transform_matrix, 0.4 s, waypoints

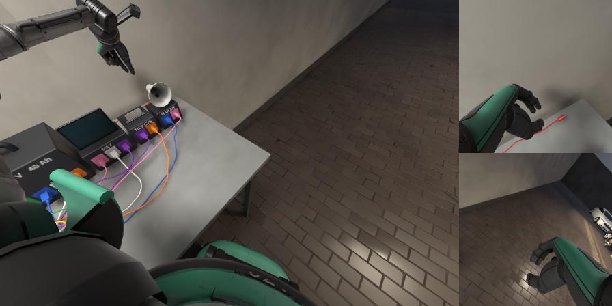R 394 -386 415, 1 1 -100, 96 -27 0, 24, tips 15 27 124, 24 66 125, 6 66 125, -10 40 66, -21 39 59. L 569 632 186, 11 4 -99, -36 -93 -8, 18, tips 14 -30 124, 23 -64 125, 6 -64 125, -10 -40 66, -22 -39 59. Base. Head 21 46. Camera 134 29 452, 54 25 -80, 36 -93 -5
right matrix: 0.268 0.963 0.006 0.394 0.963 -0.268 0.012 -0.386 0.013 0.003 -1.000 0.415; gripper: 0.024; thumb: 0.015 0.027 0.124; index: 0.024 0.066 0.125; middle: 0.006 0.066 0.125; ring: -0.010 0.040 0.066; little: -0.021 0.039 0.059
left matrix: 0.926 -0.360 0.109 0.569 -0.366 -0.930 0.041 0.632 0.087 -0.078 -0.993 0.186; gripper: 0.018; thumb: 0.014 -0.030 0.124; index: 0.023 -0.064 0.125; middle: 0.006 -0.064 0.125; ring: -0.010 -0.040 0.066; little: -0.022 -0.039 0.059
base: 0.000 0.000 0.000
head: 0.371 0.801

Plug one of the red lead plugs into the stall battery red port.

right matrix: 0.268 0.963 0.006 0.394 0.963 -0.268 0.012 -0.386 0.013 0.002 -1.000 0.415; middle: 0.006 0.067 0.125
left matrix: 0.927 -0.361 0.105 0.585 -0.366 -0.930 0.024 0.661 0.089 -0.061 -0.994 0.057; little: -0.021 -0.039 0.059
head: 0.369 0.801
